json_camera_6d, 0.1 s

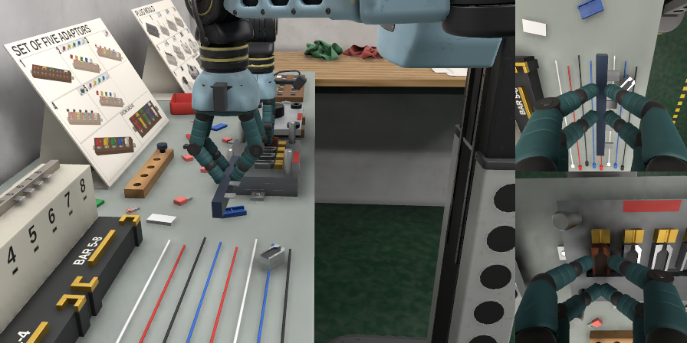R 5 -71 1030, 2 92 39, -11 39 -91, 13, tips 18 -15 129, 19 15 130, -19 5 127, -19 -5 127. L -38 -4 677, 2 92 39, 99 3 -11, 5, tips 18 11 130, 19 -10 130, -19 -10 130, -19 11 130. Base. Camera 392, -2 -92 -39
{"right": {"position": [0.005, -0.071, 1.030], "rotation": [0.994, 0.024, -0.107, -0.108, 0.389, -0.915], "gripper": 0.013, "thumb": [0.018, -0.015, 0.129], "index": [0.019, 0.015, 0.130], "middle": [-0.019, 0.005, 0.127], "ring": [-0.019, -0.005, 0.127]}, "left": {"position": [-0.038, -0.004, 0.677], "rotation": [0.107, -0.387, 0.916, 0.994, 0.025, -0.105], "gripper": 0.005, "thumb": [0.018, 0.011, 0.130], "index": [0.019, -0.010, 0.130], "middle": [-0.019, -0.010, 0.130], "ring": [-0.019, 0.011, 0.130]}, "base": [0.000, 0.000, 0.000]}

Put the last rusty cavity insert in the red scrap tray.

{"right": {"position": [0.005, -0.076, 1.028], "rotation": [0.994, 0.024, -0.106, -0.107, 0.390, -0.915], "gripper": 0.000, "thumb": [0.019, 0.003, 0.121], "index": [0.019, -0.016, 0.113], "middle": [-0.019, -0.013, 0.116], "ring": [-0.019, 0.014, 0.115]}, "left": {"position": [-0.037, -0.005, 0.677], "rotation": [0.107, -0.386, 0.916, 0.994, 0.026, -0.105], "gripper": 0.000, "thumb": [0.018, -0.012, 0.118], "index": [0.020, 0.027, 0.102], "middle": [-0.018, 0.028, 0.100], "ring": [-0.018, -0.027, 0.100]}, "base": [0.000, 0.000, 0.000]}
